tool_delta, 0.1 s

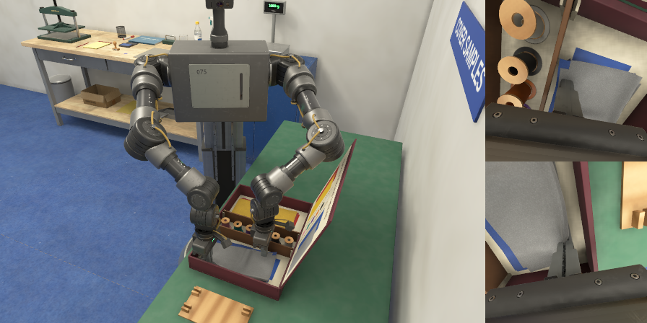R -113 923 780, 1 100 0, -39 0 -92, 2. L 79 931 817, 4 100 -1, -32 0 -95, 0. Base. Camera 1752, 0 56 83, 100 0 0

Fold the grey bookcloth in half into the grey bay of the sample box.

R500500501500500500502 L499500503 B500500500
